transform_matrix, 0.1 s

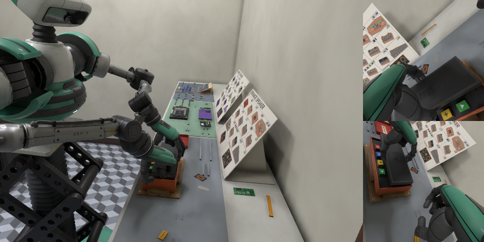R 407 -215 929, 0 0 -100, 77 64 0, 10, tips 18 29 107, 18 64 108, 6 44 74, -10 41 66, -21 39 60. L 425 -4 891, -1 2 -100, -100 8 1, 69, tips 15 -4 125, 24 -88 125, 6 -88 125, -10 -42 56, -22 -42 51. Base. Camera 453 -794 1347, 2 93 -37, 100 0 5
right matrix: -0.644 0.765 -0.002 0.407 0.765 0.644 0.004 -0.215 0.004 0.001 -1.000 0.929; gripper: 0.010; thumb: 0.018 0.029 0.107; index: 0.018 0.064 0.108; middle: 0.006 0.044 0.074; ring: -0.010 0.041 0.066; little: -0.021 0.039 0.060
left matrix: -0.080 -0.997 -0.008 0.425 -0.997 0.080 0.021 -0.004 -0.020 0.010 -1.000 0.891; gripper: 0.069; thumb: 0.015 -0.004 0.125; index: 0.024 -0.088 0.125; middle: 0.006 -0.088 0.125; ring: -0.010 -0.042 0.056; little: -0.022 -0.042 0.051
base: 0.000 0.000 0.000

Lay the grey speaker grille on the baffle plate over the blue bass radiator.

right thumb: 0.018 0.030 0.107; index: 0.018 0.063 0.107
left matrix: -0.076 -0.997 -0.009 0.425 -0.997 0.076 0.021 -0.004 -0.020 0.010 -1.000 0.883; gripper: 0.054; thumb: 0.016 -0.019 0.125; index: 0.023 -0.080 0.126; middle: 0.006 -0.081 0.125; ring: -0.011 -0.042 0.056; little: -0.021 -0.042 0.051
